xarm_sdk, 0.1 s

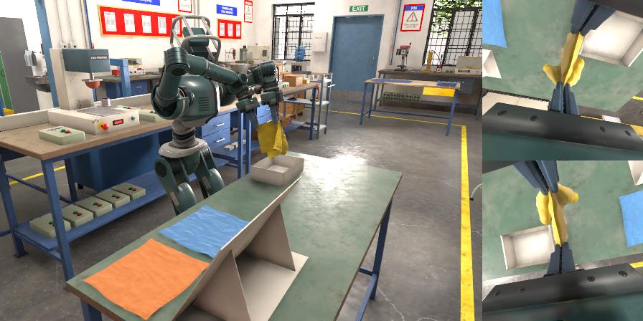R 444 -102 286, 44 0 -90, -1 -100 0, 2. L 540 -106 322, 23 0 -97, 1 100 0, 2. Base. Camera 1122 -1321 621, -50 80 -33, 85 53 1
right.set_servo_cartesian([443.6, -101.8, 285.6, -179.9, -26.2, -0.4])
right.set_gripper_position(14)
left.set_servo_cartesian([539.6, -105.6, 321.9, 179.7, 13.3, 179.4])
left.set_gripper_position(14)
base.move(0.0, 0.0, 0.0)

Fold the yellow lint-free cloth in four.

right.set_servo_cartesian([423.3, -103.4, 308.7, -179.9, -18.5, -0.4])
right.set_gripper_position(22)
left.set_servo_cartesian([525.1, -107.7, 331.6, 180.0, 5.7, 179.4])
left.set_gripper_position(25)
base.move(0.0, -0.2, 0.0)
